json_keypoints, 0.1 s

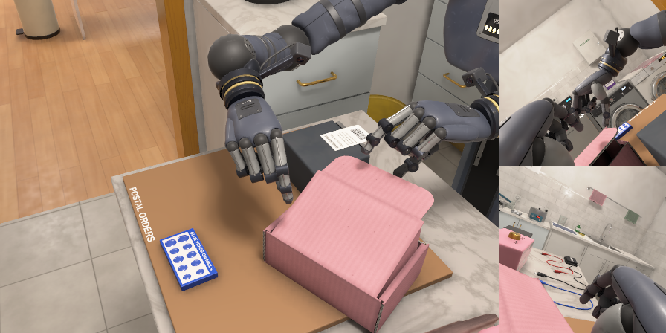R 669 -66 139, 12 55 -83, 61 62 50, 37, tips 13 8 124, 15 76 125, 6 43 74, -10 40 66, -21 39 59. L 523 0 144, 59 -36 -72, -61 39 -69, 43, tips 15 -6 125, 15 -87 125, 6 -43 74, -10 -40 66, -21 -39 59. Base. Camera 1041 252 574, -54 -56 -63, -71 71 -2
{"right": {"points": [654.0, -131.8, 238.4, 651.2, -83.9, 124.8, 685.8, -48.6, 153.1], "thumb": [12.7, 7.7, 123.8], "index": [15.5, 76.0, 125.5], "middle": [6.2, 43.2, 74.0], "ring": [-9.8, 39.9, 66.0], "little": [-21.4, 38.6, 59.4]}, "left": {"points": [452.5, 44.1, 231.3, 503.4, 12.6, 122.6, 542.2, -11.8, 166.4], "thumb": [14.8, -6.4, 124.8], "index": [15.2, -86.6, 125.4], "middle": [6.0, -43.1, 74.3], "ring": [-9.7, -40.0, 66.1], "little": [-21.0, -38.9, 59.3]}, "base": [0.0, 0.0, 0.000]}

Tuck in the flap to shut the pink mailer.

{"right": {"points": [685.5, -115.8, 261.2, 675.0, -71.0, 147.7, 700.5, -36.2, 169.4], "thumb": [14.7, 16.6, 124.4], "index": [14.9, 75.8, 125.4], "middle": [6.2, 43.4, 73.8], "ring": [-9.7, 40.2, 66.4], "little": [-21.2, 38.9, 58.8]}, "left": {"points": [453.5, 44.1, 251.6, 504.7, 12.3, 143.1, 543.3, -12.0, 186.9], "thumb": [15.0, -7.2, 124.7], "middle": [6.0, -43.1, 74.0], "ring": [-9.7, -40.1, 65.6], "little": [-21.3, -38.9, 59.1]}, "base": [-0.1, 0.0, 0.000]}
